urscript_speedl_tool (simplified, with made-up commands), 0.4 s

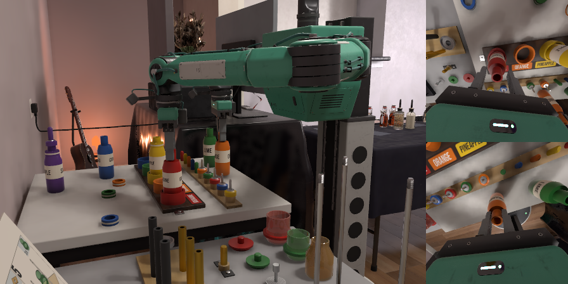R 25 232 1240, 1 100 0, -17 0 98, 23. L -113 223 973, 0 100 0, -3 0 100, 48. Base. Camera 368, 0 20 98, 100 1 0

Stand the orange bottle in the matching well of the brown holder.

right: speedl(in_tool([0.068, -0.047, -0.163, 0.00, 0.02, -0.07]), a=5)
right: rq_move(255)
left: speedl(in_tool([-0.100, 0.000, -0.073, 0.00, 0.00, -0.20]), a=5)
left: rq_move(144)
set_base([0.000, 0.000, 0.000])
